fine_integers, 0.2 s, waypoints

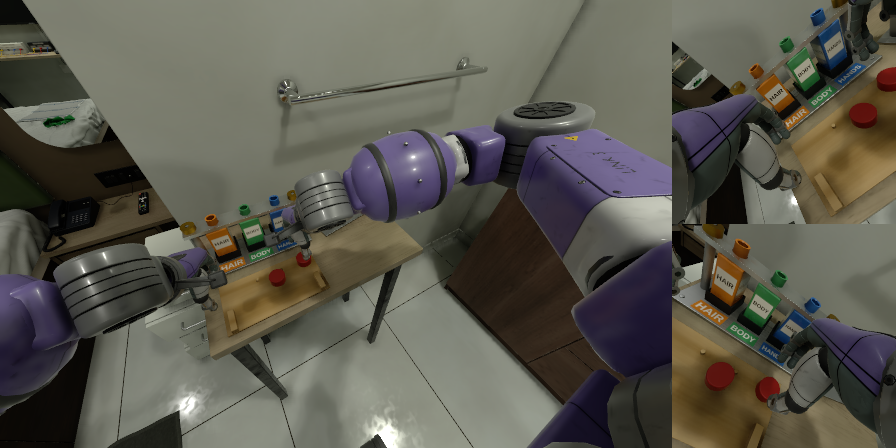R 508 -124 66, 0 0 -100, 100 2 0, 47, tips 15 16 124, 24 77 125, 6 78 125, -10 40 66. L 488 67 62, 0 0 -100, -99 13 0, 47, tips 15 -16 124, 24 -78 125, 6 -78 125, -10 -40 66. Base. Head -29 45. Camera 183 -39 456, 62 -34 -70, -48 -88 0
50815,-12352,6553,21997,22381,0,4677,1459,1600,12440,2394,7726,12510,576,7830,12546,-996,4047,6584,48798,6733,6192,20745,-23590,79,4730,1501,-1562,12439,2373,-7767,12530,606,-7817,12521,-984,-4027,6588,0,0,0,-4990,7813

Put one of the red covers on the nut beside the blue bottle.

50782,-12359,5298,21285,23051,11,4639,1472,1609,12442,2370,7722,12506,531,7867,12509,-994,4047,6594,48730,6682,5254,21063,-23288,-7,4738,1514,-1527,12437,2369,-7729,12527,603,-7822,12517,-984,-4047,6546,-3,0,-5,-4990,7808
